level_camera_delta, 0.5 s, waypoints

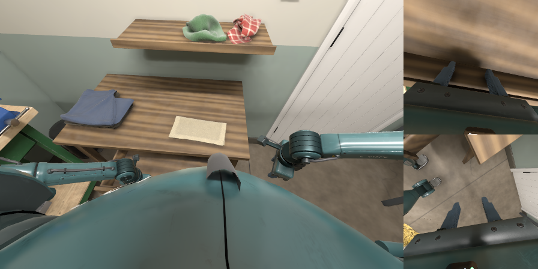R 260 511 219, 7 98 16, 40 -17 90, 50. L -259 691 199, 1 100 0, 100 -1 -9, 70. Base. Head 6 54. Camera 1391, 0 81 58, 100 0 0

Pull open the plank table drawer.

R500500500 L498500487 B500500500
